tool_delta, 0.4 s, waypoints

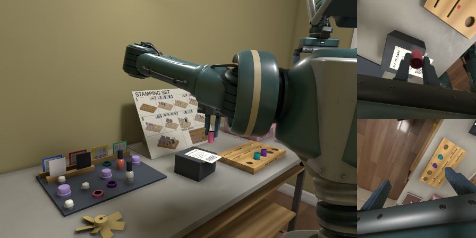R 464 34 855, 0 100 0, -100 0 9, 110. L 137 265 875, -1 100 1, 88 1 -47, 24. Base. Camera 414, 1 24 97, 100 -5 0

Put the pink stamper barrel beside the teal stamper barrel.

R500500501 L576608543499501531497 B500500500
